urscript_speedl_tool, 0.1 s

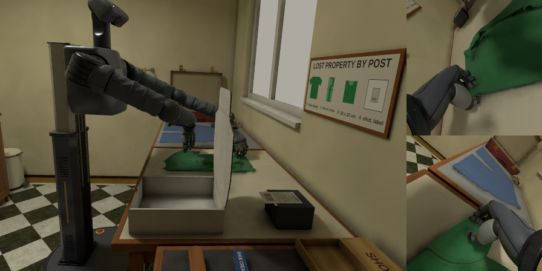R -81 427 1430, 0 100 3, -6 -3 100, 26, tips 15 27 123, 21 67 125, 4 69 125, -12 67 122, -28 69 109. L 204 427 1372, 18 98 -1, -27 6 96, 23, tips 15 -29 123, 21 -67 125, 4 -67 125, -12 -66 122, -28 -68 110. Base. Camera 442, 1 23 97, 100 -5 0

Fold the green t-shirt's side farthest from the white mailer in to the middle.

speedl(in_tool([0.000, -0.011, 0.002, 0.00, 0.00, 0.00]), a=5) # right
rq_move(255) # right
set_thumb([0.014, 0.109, -0.063]) # right
set_index([-0.005, -0.066, -0.025]) # right
set_middle([0.000, -0.036, -0.017]) # right
set_ring([0.000, 0.000, 0.000]) # right
set_little([0.000, 0.000, 0.000]) # right
speedl(in_tool([0.002, -0.010, 0.004, 0.00, 0.00, 0.00]), a=5) # left
rq_move(255) # left
set_thumb([0.016, -0.112, -0.063]) # left
set_index([-0.005, 0.066, -0.025]) # left
set_middle([0.000, 0.035, -0.016]) # left
set_ring([0.000, 0.000, 0.000]) # left
set_little([0.000, 0.000, 0.000]) # left
set_base([0.000, 0.000, 0.00])
